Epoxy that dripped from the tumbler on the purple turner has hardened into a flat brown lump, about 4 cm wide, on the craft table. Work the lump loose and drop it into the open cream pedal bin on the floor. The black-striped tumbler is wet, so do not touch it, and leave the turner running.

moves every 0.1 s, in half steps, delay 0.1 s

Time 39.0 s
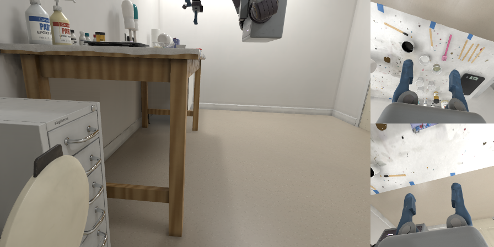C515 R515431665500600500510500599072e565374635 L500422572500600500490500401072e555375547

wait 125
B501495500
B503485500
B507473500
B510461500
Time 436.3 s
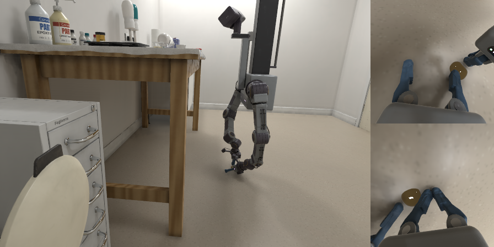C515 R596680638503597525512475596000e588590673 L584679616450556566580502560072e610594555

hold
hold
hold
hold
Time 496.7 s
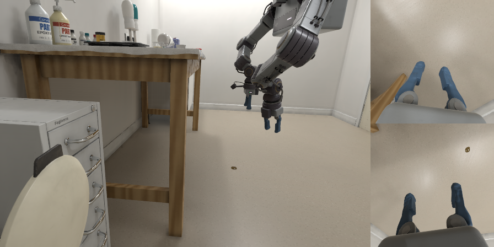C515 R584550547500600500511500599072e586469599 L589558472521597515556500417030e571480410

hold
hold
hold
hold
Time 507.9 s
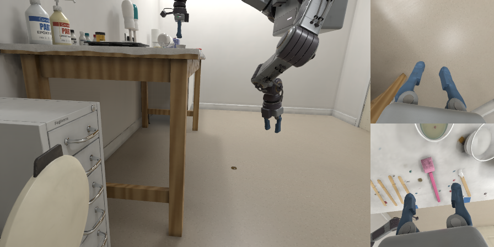C515 R489464550500600500501500600072e551404551 L589558471521597515556500417030e571480410

hold
hold
hold
R500512500500498500460
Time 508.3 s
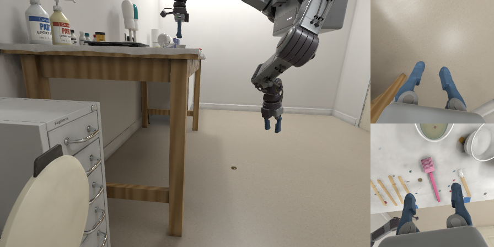C515 R489464550500600500501500600072e551404551 L589558471521597515556500417030e571480410

R500528500
R503548499
R502558501
R504558502
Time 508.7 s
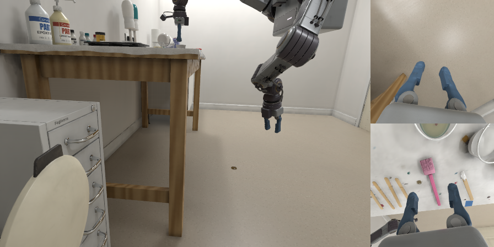C515 R490469550500600500500500600055e550405552 L589558471521597515556500417030e571480410

R502550501
R502538501
R500530500
R500522500
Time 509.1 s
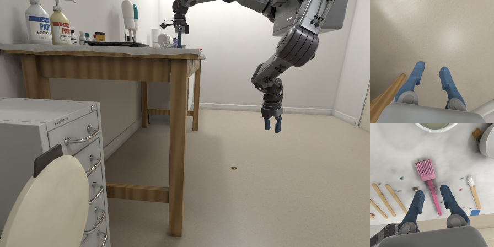C515 R490478550500600500500500600032e549409554 L589558471521597515556500417030e571480410

R498516499
hold
hold
R500500500
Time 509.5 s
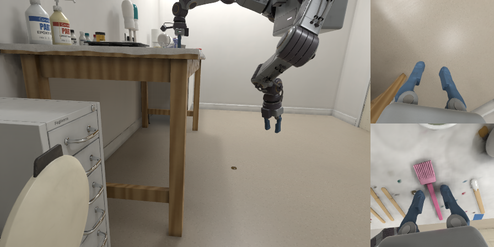C515 R490480550500600500500500600032e548410555 L589558471521597515556500417030e571480410

R500500500500500500468
hold
hold
hold
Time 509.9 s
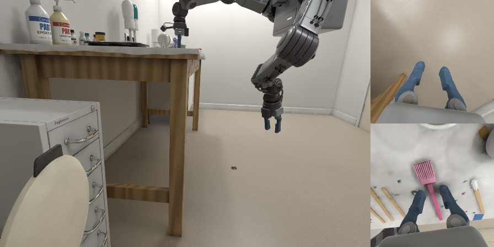C515 R490481550500600500500500600025e548410555 L589558471521597515556500417030e571480410

hold
hold
hold
hold
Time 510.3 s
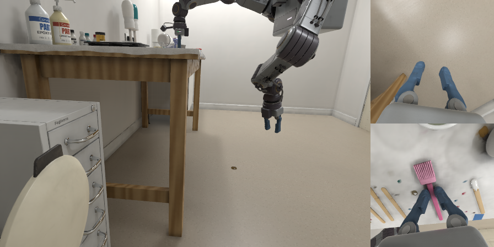C515 R490481550500600500500500600009e548410555 L589558471521597515556500417030e571480410

hold
hold
hold
R500498500
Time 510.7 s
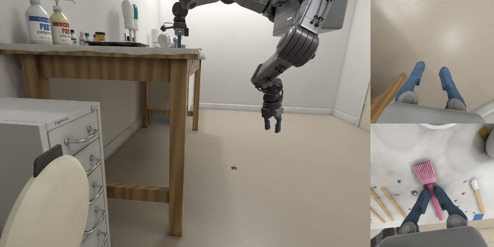C515 R490481550500600500500500600008e548410555 L589558471521597515556500417030e571480410

R500496500
R500494500
R500494500
hold
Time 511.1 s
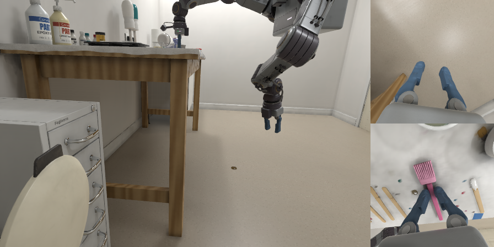C515 R490480550500600500500500600008e549410554 L589558471521597515556500417030e571480410

hold
hold
hold
hold
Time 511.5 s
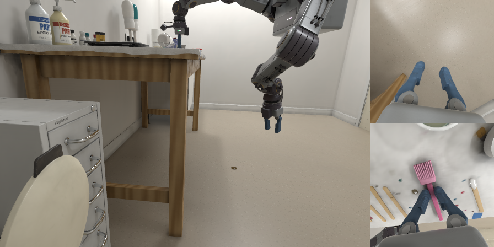C515 R490479550500600500500500600008e549410554 L589558471521597515556500417030e571480410

hold
hold
hold
hold
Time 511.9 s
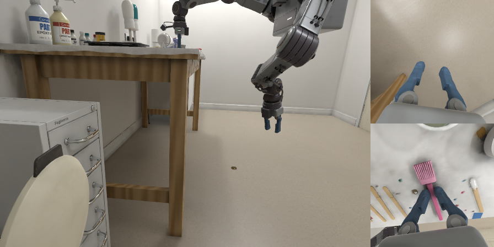C515 R490480550500600500500500600008e549410554 L589558471521597515556500417030e571480410

hold
hold
hold
hold
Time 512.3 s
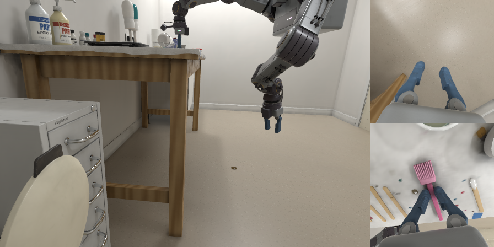C515 R490480550500600500500500600008e549410554 L589558471521597515556500417030e571480410

hold
hold
hold
hold
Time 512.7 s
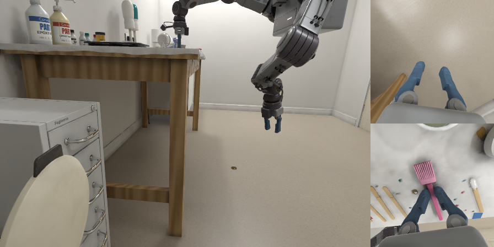C515 R490480550500600500500500600008e549410554 L589558471521597515556500417030e571480410

hold
hold
hold
hold
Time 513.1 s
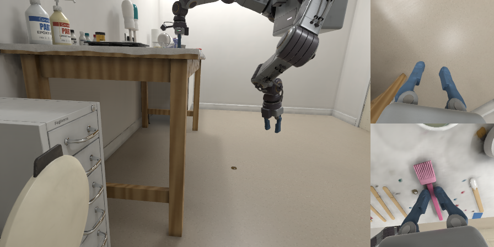C515 R490480550500600500500500600008e549410554 L589558471521597515556500417030e571480410

hold
hold
hold
hold
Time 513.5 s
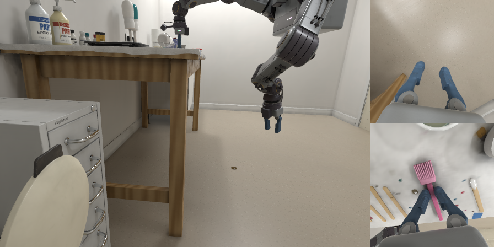C515 R490480550500600500500500600008e549410554 L589558471521597515556500417030e571480410

hold
hold
hold
hold
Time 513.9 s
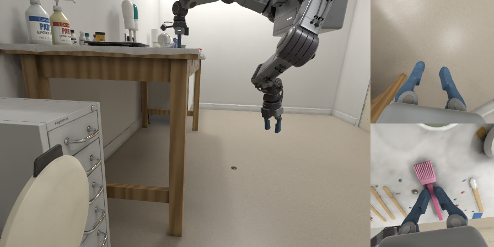C515 R490480550500600500500500600008e549410554 L589558471521597515556500417030e571480410

hold
hold
hold
hold
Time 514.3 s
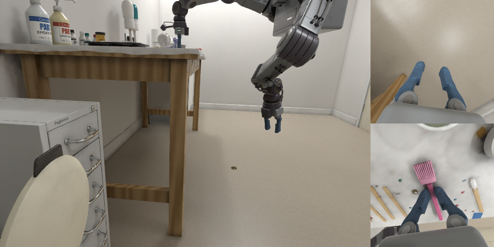C515 R490480550500600500500500600008e549410554 L589558471521597515556500417030e571480410

hold
hold
hold
hold
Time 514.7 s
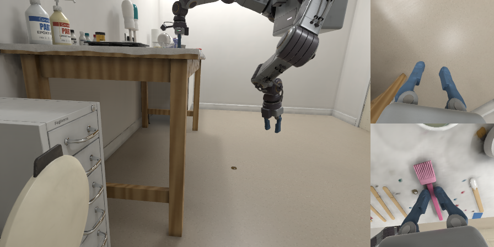C515 R490480550500600500500500600008e549410554 L589558471521597515556500417030e571480410

hold
hold
hold
hold
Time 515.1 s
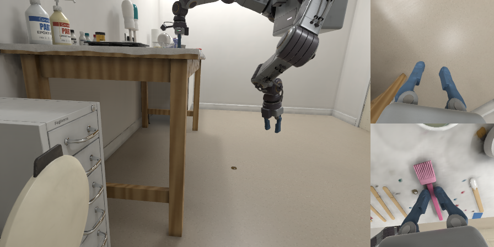C515 R490480550500600500500500600008e549410554 L589558471521597515556500417030e571480410

hold
hold
hold
hold
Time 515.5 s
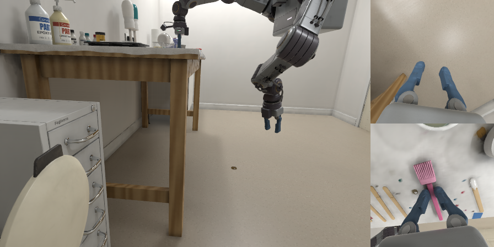C515 R490480550500600500500500600008e549410554 L589558471521597515556500417030e571480410

hold
hold
hold
hold
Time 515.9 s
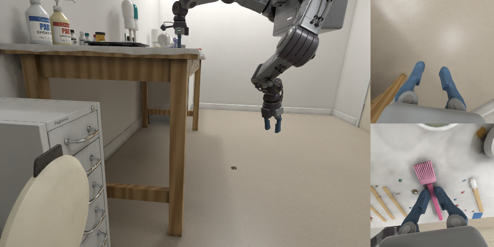C515 R490480550500600500500500600008e549410554 L589558471521597515556500417030e571480410

hold
hold
hold
hold
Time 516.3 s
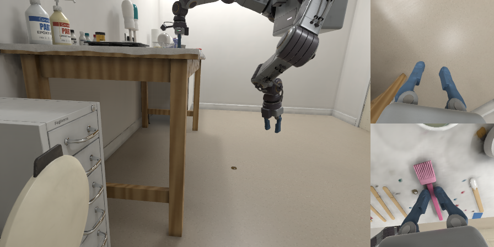C515 R490480550500600500500500600008e549410554 L589558471521597515556500417030e571480410

hold
R500494500 L499500502503498499484
R502488501 L500502504503494497500
R504474500 L501504507506490496500
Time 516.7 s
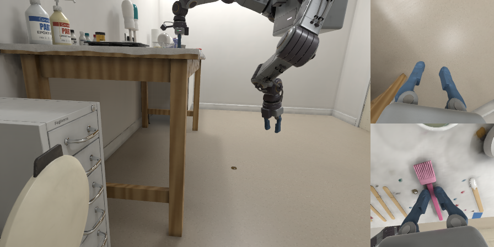C515 R490479550500600500500500600008e549410554 L589558471522596515556501417030e571480410

R511462501 L502506510511484494500
R524444500 L502506514515478491500
R544434500e529442533 L504506515518474491500
R566426500 L503506517519474491500
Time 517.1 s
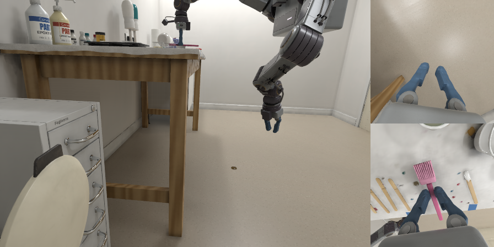C515 R492472550499600500500500600008e550405555 L590559473524594524564503423014e572479408

R588422501 L504506520520474490500
R606430500 L502508519520472490500
R615444500 L503508517520472490500
R623466502 L503508517520472490500
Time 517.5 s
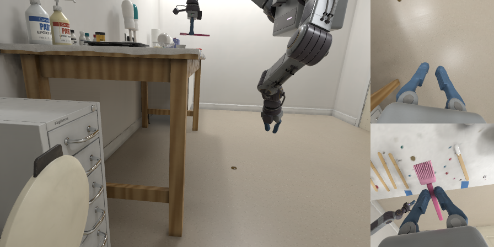C515 R507459550499600500501500600008e559392566 L590560476525589538576507435014e576479405

R629484502e578466580 L503506517520472490500
R633500504e577478577 L502506519520472490500
R633510504 L502506519520472490500
R627522501499496497500 L503506517519472491500
